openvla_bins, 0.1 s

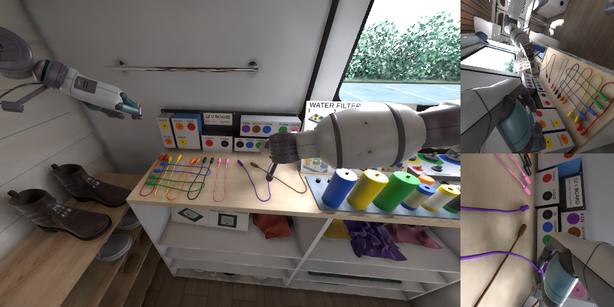R 216 16 679, 62 32 72, -55 -48 69, 1, tips 24 42 133, 28 72 135, 9 56 78. L -337 -123 517, 6 25 97, -100 -4 7, 14, tips 24 -34 133, 26 -83 135, 9 -54 93. Base. Head 0 35. Camera 454, 0 -81 -58

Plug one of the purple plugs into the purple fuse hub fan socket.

128 123 124 128 128 128 0 128 128 128 128 128 128 128 128 128 128 128 128 128 128 128 30 128 128 128 128 128 128 128 128 128 128 128 128 128 128
